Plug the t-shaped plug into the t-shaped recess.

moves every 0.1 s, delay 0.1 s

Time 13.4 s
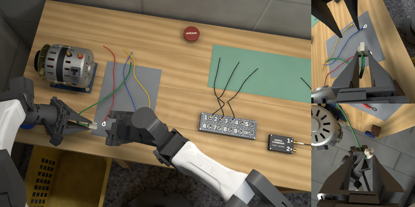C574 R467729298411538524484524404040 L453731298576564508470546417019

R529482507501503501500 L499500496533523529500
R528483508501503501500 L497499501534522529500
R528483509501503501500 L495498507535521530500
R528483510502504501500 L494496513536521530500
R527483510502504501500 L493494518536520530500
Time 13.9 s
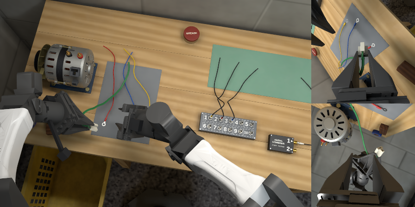C574 R475724302411536530479526406040 L455729297559579515439557445019

R527484510502504501500 L493491523537519530500
R527484510502504501500 L492488528537517530500
R527483511502504501500 L492484532538516530500
R528483511502504501500 L493479537539514530500
R527484511502505501500 L494474542540513530500
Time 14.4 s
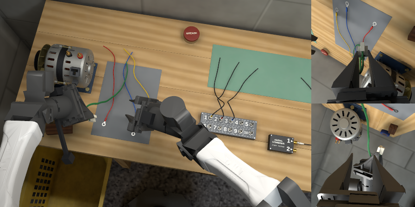C574 R482720306413533535473527408040 L455726302542584533418551476019

R527484510502505500500 L495468546541511529500
R527485510502505500500 L496463549542510529500
R527486510502505500500 L497456551543508528500
R528485511502505500500 L498449551544507527500
R529486512502505501500 L499445552544506525500
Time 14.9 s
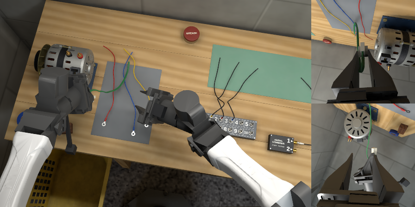C574 R489715311414531541467529410040 L455718313526576559405530504019

R528486511502505501500 L497446551541506522500
R525488509502505501500 L486467547531503518500
R521490506 L476492540520499514500
R514492502501502500500 L475506529511498510500
L479514519
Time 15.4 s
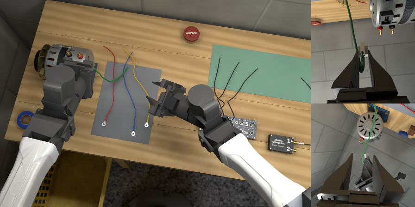C574 R498711317417528548460531414040 L454705328516553584401504517019

hold
R505497496
hold
L496506504501499502500
hold
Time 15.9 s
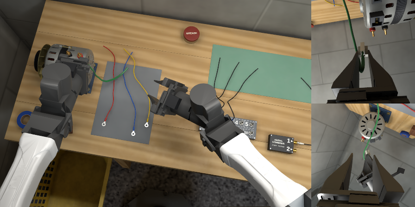C574 R498710318418528549459531414040 L450708331513552585401500515019

L496507503500499502500
hold
L497507503
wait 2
L499510502499501500500
L503514502498503496500
L503519502497505494500
L501525501496506493500
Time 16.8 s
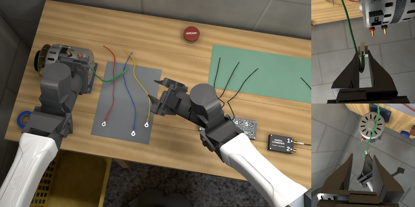C574 R498710318418528549459531414040 L450707332513551585401500515019

L495529501495506493500
L490530501495506495500
L484527501
L480522502
L479517502499503499500
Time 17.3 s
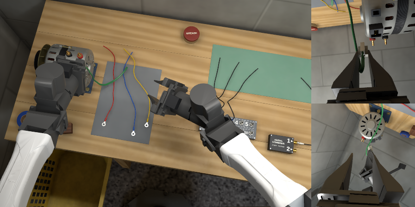C574 R498710318418528549459531414040 L448714332519554582402506519019

L480513503500502499500
L485510504500501500500
hold
hold
hold
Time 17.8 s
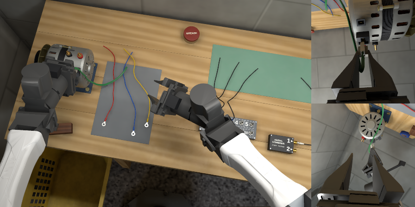C574 R498710318418528549459531414040 L442716332520555581402507519019

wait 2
L500505505501501500500
L500503507
L500507506500500500500
L500511503498500500500
L500514503497500500500
L500516501495500500500
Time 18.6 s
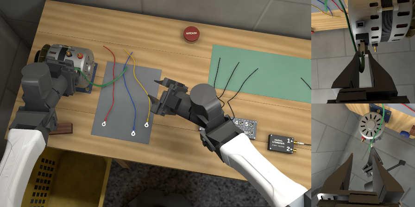C574 R498710318418528549459531414040 L441717332520555581402507519019

L500527492487501502500
L500538482479501503500
L501539479474502504500
L500538477472502504500
L500535479473502504500
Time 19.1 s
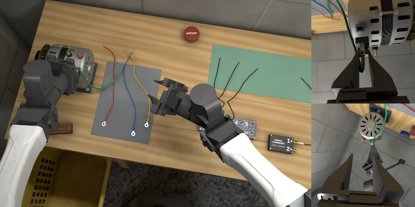C574 R498710318418528549459531414040 L442719333520558579402507519019

L500533482475502504500
L500531484479502504500
L500530485483502503500
L500530486
hold
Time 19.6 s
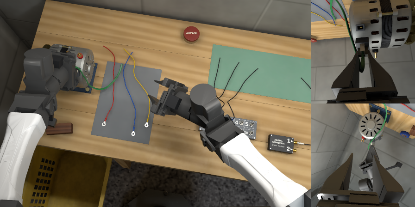C574 R498710318418528549459531414040 L442719333520567572402508519019

hold
L502555479482501503500
L503581470475501503500
L504607456467502504500
L505631440458502505500
L505644429453502505500
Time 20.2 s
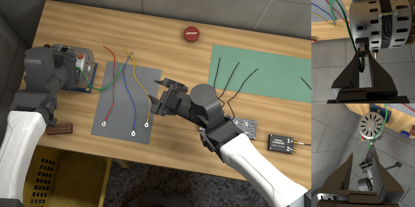C574 R499710318418528549459531414040 L442719333519568571402508519019

L505647424450503505500
L505618439460502504500
L504579461473502502500
L503534481487502500500
L502495499500501499500
L501489501502501498500
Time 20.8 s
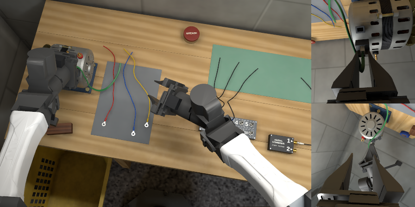C574 R499710318418528549459531414040 L442723334518569570402507518019

L501491502
hold
hold
L500469509509501499500
L499445516517500499500
L498439517519500499500
L499443516517500499500
L500467509510500500500
L501491502502501500500
L501497500501501500500
hold
hold
L501496500501501500517
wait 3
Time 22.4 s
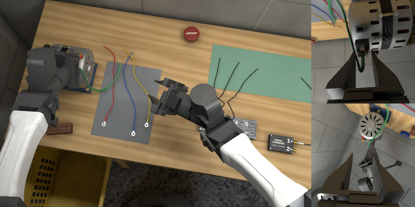C574 R499710318418528549459531414040 L442720334518567572402508518036

L500496500
hold
hold
L499486493500501500500
L497475486
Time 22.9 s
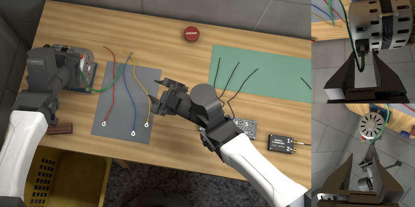C574 R499710318418528549459531414040 L442720334518567572402508518036

L496464479499502500500
L494453473
L493443471
L492439472
L492441472
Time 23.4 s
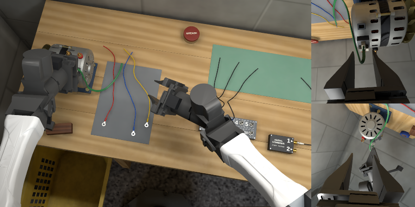C574 R499710318418528549459531414040 L441714330519568571402508518036

L493446473
L494451478501501500500
L495457483502501500500
L497467487
hold
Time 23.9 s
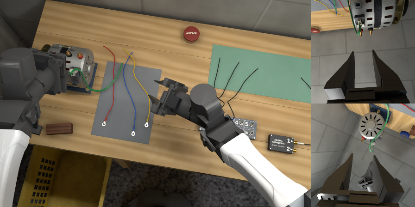C574 R499710318418528549459531414040 L439697324519566573402507518036

L498484493
hold
hold
hold
hold
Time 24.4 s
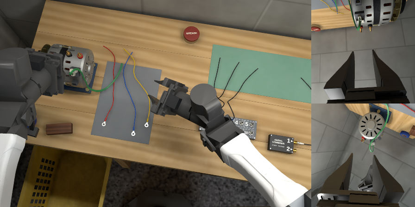C574 R499710318418528549459531414040 L439694322519566573402508518036

hold
hold
hold
hold
hold
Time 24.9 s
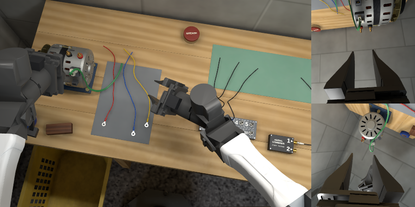C574 R499710318418528549459531414040 L439694322519566572402508518036

hold
hold
hold
hold
hold
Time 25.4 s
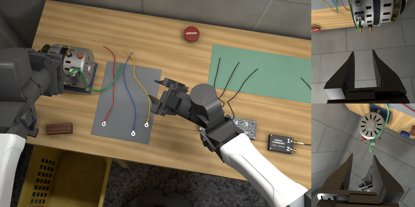C574 R499710318418528549459531414040 L439694322519566572402508518036

done
